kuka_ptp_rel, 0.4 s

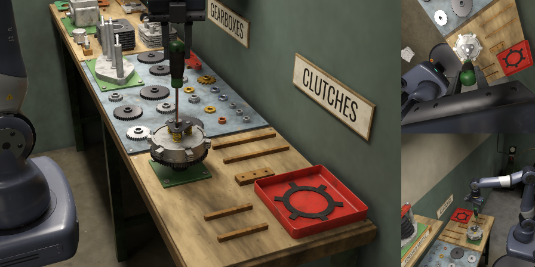R joints -12 14 84 0 83 -62, 434 81 308, -1 0 -100, 96 -27 -1, 31. Torso joints 478. Base. Camera 83 -880 715, 33 79 -51, 92 -39 0

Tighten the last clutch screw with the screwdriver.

PTP_REL {A1 0.58, A2 -0.03, A3 0.06, A4 0.00, A5 -0.08, A6 50.49}
GRIP(21.3)
